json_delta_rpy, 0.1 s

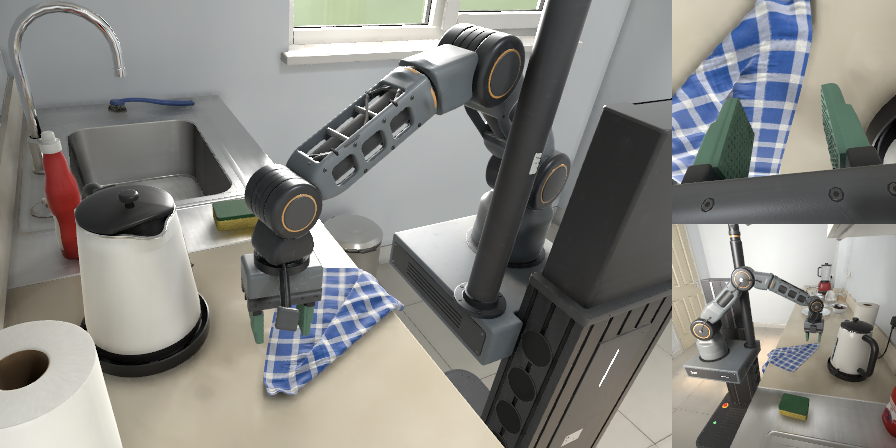R -59 533 74, -5 2 -100, 12 99 2, 52. Camera -525 713 557, 74 -40 -54, -44 -90 7

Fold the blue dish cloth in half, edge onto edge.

{"arm": {"position": {"x": 7.6, "y": -4.4, "z": 0.5}, "rotation": {"roll": -0.5, "pitch": -0.7, "yaw": -10.2}, "grip": 0.63}}
